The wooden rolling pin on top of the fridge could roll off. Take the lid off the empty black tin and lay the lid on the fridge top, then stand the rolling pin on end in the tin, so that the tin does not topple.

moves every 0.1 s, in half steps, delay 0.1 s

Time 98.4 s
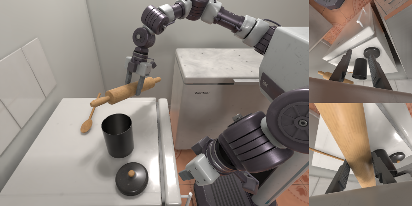C538 R475606402472591468579503439055e546530461 L523608313474591532423501436046e590534252

R494374462473504523500e527470535
R494378460471504525500e525476533
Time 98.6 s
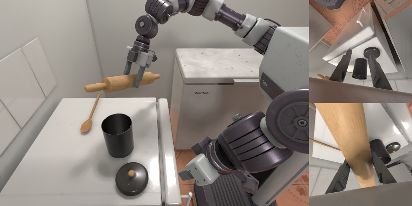C538 R474597400467587463579503438055e547529463 L523608313474591532423501436046e590534252

R492382456471504527500e523484533
R492392456469504529500e517496531
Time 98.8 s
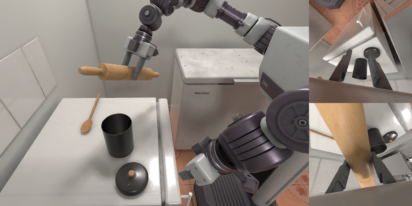C538 R473582394457578454577504436055e551525469 L523608313474591532423501436046e590534252

R492402452469504529500
R492412452469504529500
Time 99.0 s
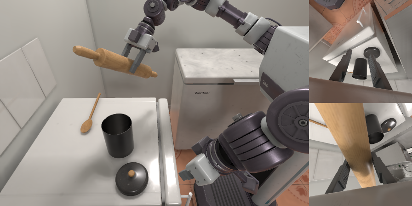C538 R472573390449568447575505434055e553525472 L523608313474591532423501436046e590534252

R492422452469504529500
R492432452469504529500
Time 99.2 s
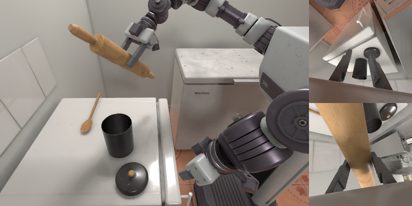C538 R471567386444560442574505433055e553526473 L523608313474591532423501436046e590534252

R492442454469504529500
R494448452469504529500e488536505
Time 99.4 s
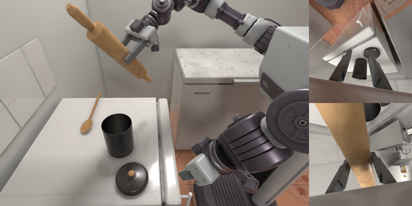C538 R470561381438548438573505431055e553528475 L523608313474591532423501436046e590534252

R496456452469504529500e484542501
R496460450469502529500e478548493
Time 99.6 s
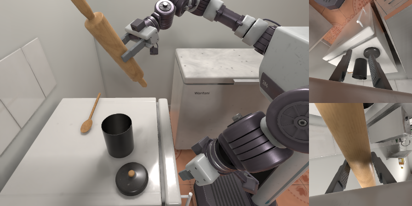C538 R469557376433535434571505430055e552532476 L523608313474591532423500436046e590534252

R496470452469502529500e474558489
R496474452469504529500
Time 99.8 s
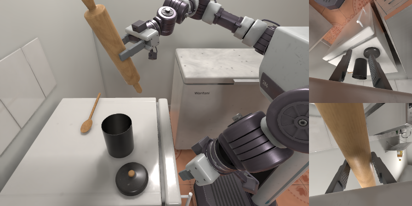C538 R468553371430521432570504429055e550536476 L523608313474591532423500436046e590534252

R498480452467504529500
R498482452469504529500
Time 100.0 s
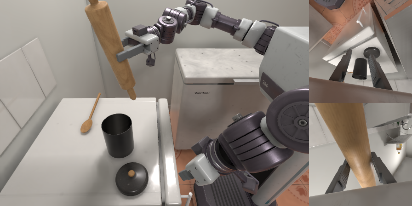C538 R467551365427504432568503427055e546546473 L523608313474591532423500436046e590534252

R498488456469504527500
R500490462473504525500
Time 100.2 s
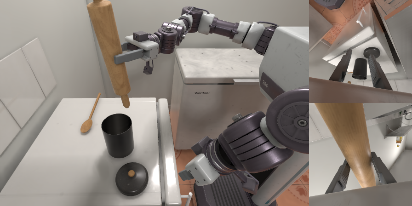C538 R466550361426493433567502426055e544550471 L523608313474591532423500436046e590534252

R503496472479502517500
R505494484486502511500e485534469
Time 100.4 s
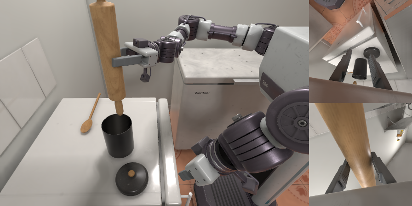C538 R466550357426482435566501425055e541557466 L523608313474591532423501436046e590534252

R504492494492500508500e491516482
R504494500496500504500e494506490
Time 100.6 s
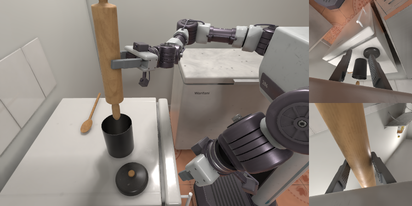C538 R466550356427477436566500425055e540562462 L523609313474591532423501436046e590534252

hold
hold
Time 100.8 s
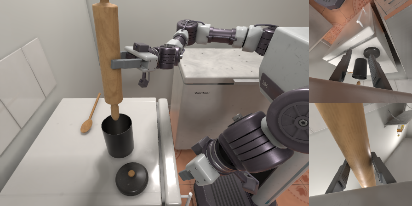C538 R466550356427476436566500425055e540562462 L523608313474591532423500436046e590534252

hold
R504510502
R504528502
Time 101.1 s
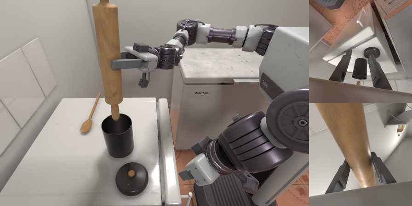C538 R466550356427476436566500425055e540562462 L523608313474591532423500436046e590534253

R504556504
R504572504e499550488
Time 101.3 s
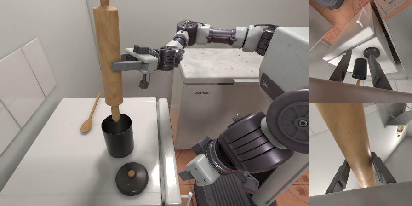C538 R466553356427476436566500425055e540564462 L523608313474591532423500436046e590534252

R504584504e504556492
R506584504e503560486
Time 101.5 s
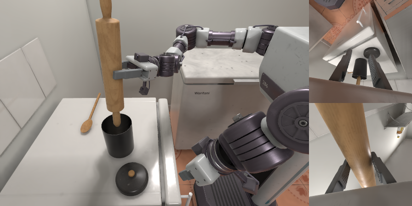C538 R466560356427476436566500425055e540569462 L523608313474591532423501436046e590534252

R506588504e506562488
R506582504e507554486
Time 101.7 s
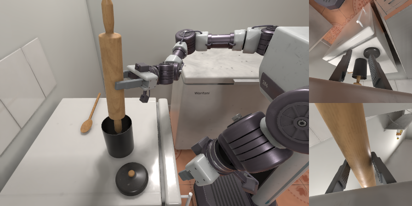C538 R466569356427476436566500425055e540574461 L523609313474591532423501436046e590534252

R506570504e507548486
R506556504500500502500e508542490
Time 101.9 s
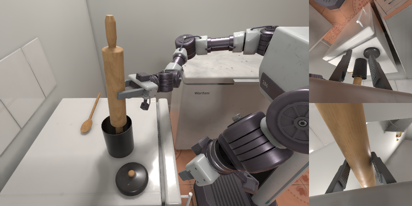C538 R467580357427476436566500425055e541582459 L523608313474591532423500436046e590534252

R508536504498500502500e506532490
R508524506498500502500e504524492
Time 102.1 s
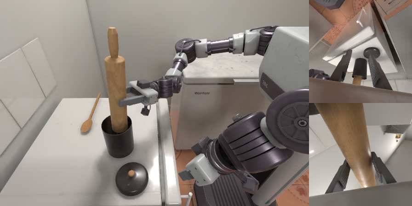C538 R467585357427476436566501425055e542586458 L523608313474591532423501436046e590534252

R508512506496500504500e504518494
R508508508e502514494
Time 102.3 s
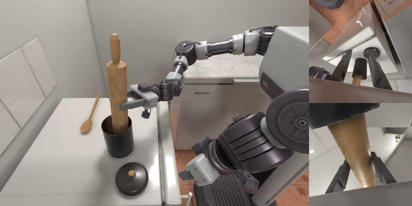C538 R468587357427475436566500425055e542587458 L523608313474591532423500436046e590534252

R510504508496500506500
R512498510496500506500
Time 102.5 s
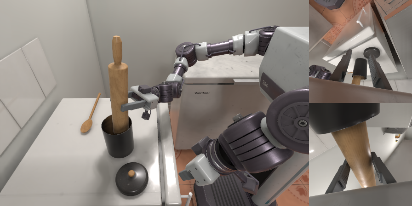C538 R468588357428474436566500425055e543588458 L523608313474591532423501436046e590534252

R510496508496500504500
R508498506496500502500
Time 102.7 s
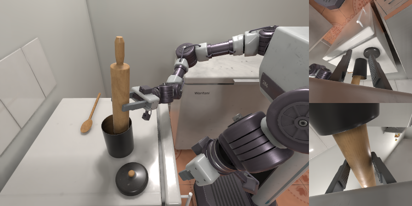C538 R469588358428471437566500425055e543589458 L523608313474591532423500436046e590534252

R506498504498500502500
hold
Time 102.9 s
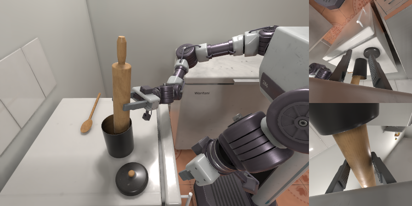C538 R469588359428470437566500425055e543590458 L523608313474591532423500436046e590534253

hold
R502498502
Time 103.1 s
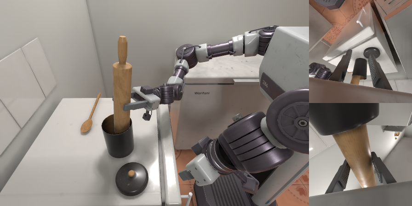C538 R470588359429469437566500425055e543591458 L523608313474591532423500436046e590534253

hold
R502496502
hold
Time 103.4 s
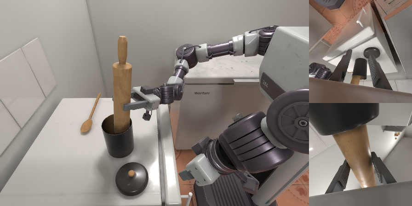C538 R469588359428470437566500425055e543590458 L523608313474591532423501436046e590534253

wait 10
R504498502500500500511
hold
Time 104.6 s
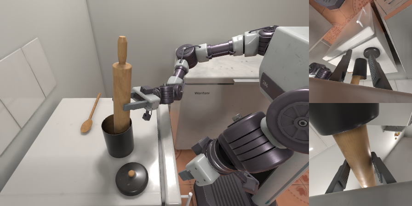C538 R469588359428470437566500425055e543590458 L523608313474591532423501436046e590534253

hold
hold
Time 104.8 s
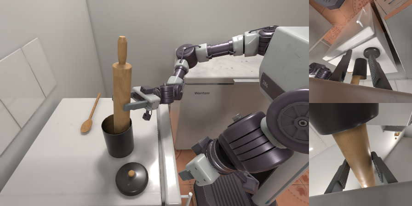C538 R470588359429470437566500425061e543590458 L523608313474591532423500436046e590534253

R502500502500500500506
hold
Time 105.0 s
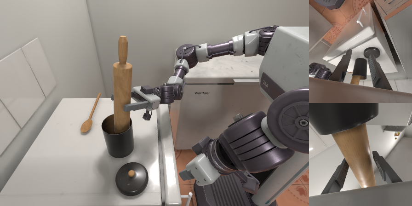C538 R470588359428470437566500425066e543590458 L523608313474591532423500436046e590534253

R504498504500500500504
R513502513
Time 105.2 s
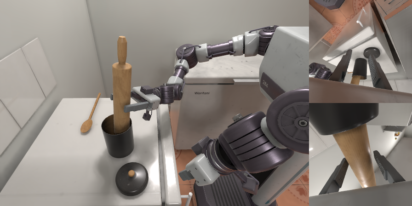C538 R470588359428470437566500425072e543590458 L523608313474591532423500436046e590534253

R525508523500500500505
R542514538
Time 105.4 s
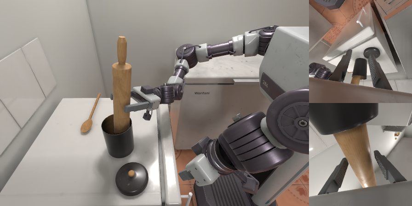C538 R471589360428470437566500425076e544591460 L523608313474591532423501436046e590534253

R556512548500500500503
R570506561e529504563
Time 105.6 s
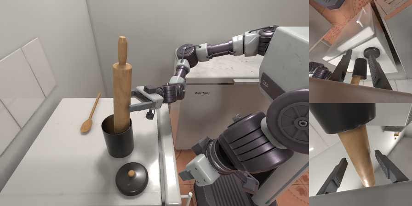C538 R474590362428470437566500425079e545592462 L523608313474591532423501436046e590534253

R577496569e533498569
R575488567498498502500e535494570
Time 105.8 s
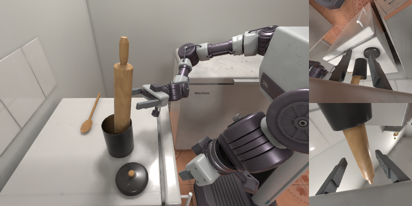C538 R482591370428471437566500425082e550592472 L523608313474591532423501436046e590534253

R570486561e535494564
R552486544
